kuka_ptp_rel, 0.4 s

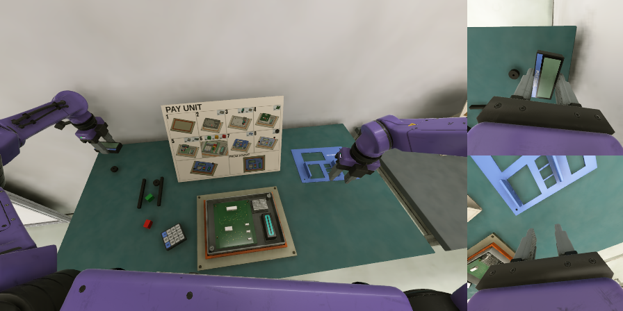R joints 157 38 0 119 115 54 20, 430 -339 116, 0 0 -100, -19 -98 0, 39. L joints 109 55 40 56 -37 -82 -77, 561 552 68, 0 0 -100, 100 -2 0, 43. Torso joints 787. Base. Camera 124 4 634, 59 3 -81, 5 -100 0

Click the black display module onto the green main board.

R: PTP_REL {A1 -0.15, A2 -0.02, A3 0.10, A4 -0.13, A5 0.03, A6 0.05, A7 -0.04}
L: PTP_REL {A1 14.94, A2 7.59, A3 -6.09, A4 26.71, A5 -9.93, A6 0.13, A7 20.26}
L: GRIP(33.3)
